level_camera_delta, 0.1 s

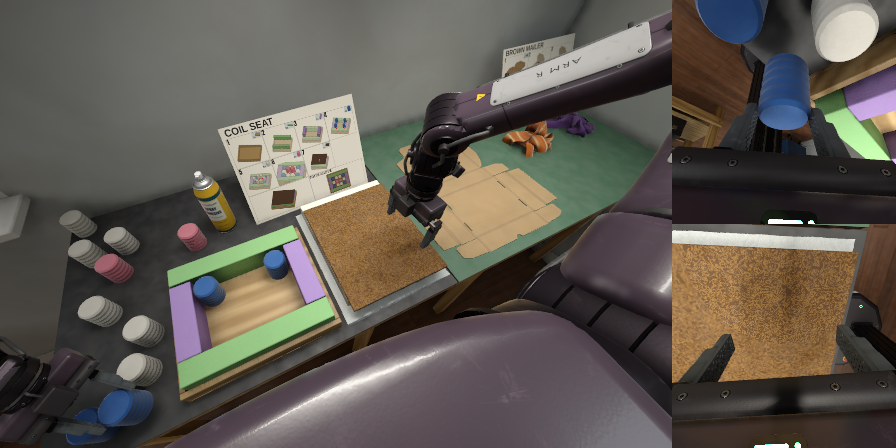R 176 517 374, 0 100 0, 54 0 -84, 110. L -391 559 14, 45 88 -16, 33 0 94, 56. Base. Head -25 54. Camera 691, 0 81 59, 100 0 0

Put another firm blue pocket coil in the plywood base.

R500500500500500500500 L519467522499500500494 B500500500
